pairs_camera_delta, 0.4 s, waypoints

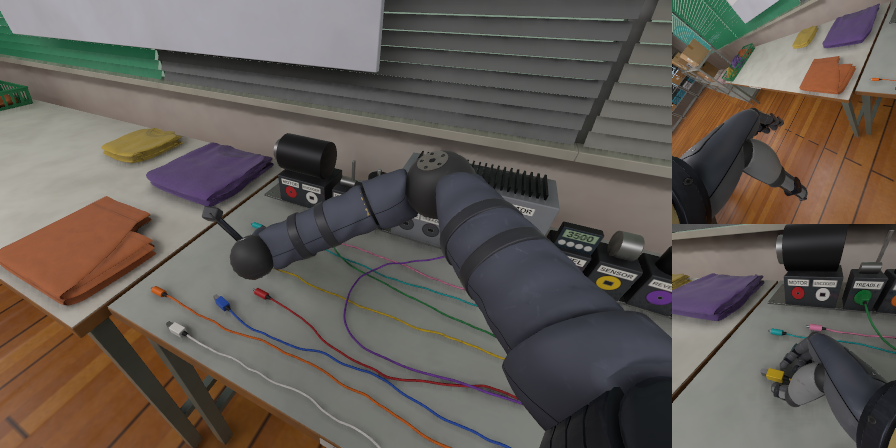R -211 68 706, -57 42 70, 45 -55 70, 14, tips 15 26 125, 15 66 125, 6 44 74, -10 40 66, -21 39 60. L -581 71 42, 0 79 62, 47 55 -69, 96, tips 15 12 123, 21 -106 124, 4 -106 125, -13 -107 122, -28 -104 102. Base. Head -28 38. Camera 1305, 0 -79 -62

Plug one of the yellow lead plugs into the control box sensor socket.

R: position x=+0 y=+1 z=+1 grip=-8 thumb thumb_x=+1 thumb_y=+6 thumb_z=+0 index index_x=+0 index_y=-5 index_z=+0 middle middle_x=+0 middle_y=-1 middle_z=-1 ring ring_x=+0 ring_y=+0 ring_z=+0 little little_x=+0 little_y=+0 little_z=+0 | L: position x=+0 y=+0 z=+0 | base forward=+0 left=+0 turn_left=+0.0 | head pan=+0.1 tilt=+0.0
